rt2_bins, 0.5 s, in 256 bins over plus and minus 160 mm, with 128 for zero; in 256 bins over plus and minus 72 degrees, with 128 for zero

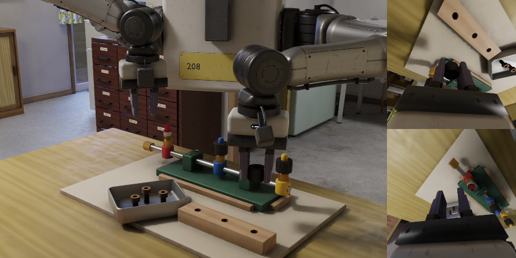R 362 -105 145, 0 0 -100, -46 89 0, 26. L 549 159 102, 0 0 -100, 2 -100 0, 27. Base. Camera 1335 248 417, -93 -23 -29, -24 97 0

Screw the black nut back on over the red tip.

0 154 48 139 128 128 128 183 67 62 154 128 128 158 254 128 128 128
